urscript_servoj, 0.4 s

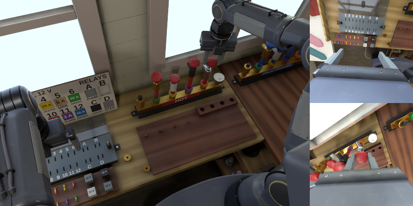R joints -12 32 -9 78 -16 73 32, 530 -217 203, 0 0 -100, -39 -92 0, 37. L joints 1 -5 -8 102 -21 80 -6, 337 350 278, 0 0 -100, 0 -100 0, 110. Torso joints 496. Base. Camera 38 193 884, 49 -19 -85, -35 -94 1
servoj([-0.2015, 0.5559, -0.1505, 1.3636, -0.2810, 1.2662, 0.5618]) # right
rq_move(168) # right
servoj([0.0152, -0.0897, -0.1472, 1.7862, -0.3645, 1.3967, -0.1072]) # left
rq_move(0) # left
set_torso([0.496])
set_base([0.000, 0.000, 0.0000])

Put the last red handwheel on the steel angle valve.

servoj([-0.1975, 0.5686, -0.1504, 1.3561, -0.2802, 1.2555, 0.5598]) # right
rq_move(191) # right
set_base([0.000, 0.000, 0.0001])
